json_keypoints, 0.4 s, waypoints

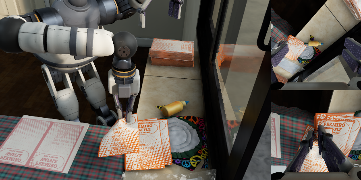R 480 -81 76, -1 -1 -100, 56 83 -1, 10. L 388 119 286, 0 0 -100, 0 100 0, 120. Camera 969 -414 615, -63 48 -61, 60 80 1
{"right": {"points": [481.7, -80.6, 195.7, 471.7, -93.8, 75.9, 488.6, -68.8, 75.5]}, "left": {"points": [388.1, 118.9, 406.0, 388.2, 189.0, 286.0, 388.3, 49.0, 285.9]}}

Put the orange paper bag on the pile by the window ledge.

{"right": {"points": [496.5, -30.1, 168.0, 488.0, -41.6, 48.0, 505.7, -17.6, 48.1]}, "left": {"points": [388.4, 119.0, 406.0, 388.4, 188.9, 285.9, 388.5, 48.9, 286.0]}}
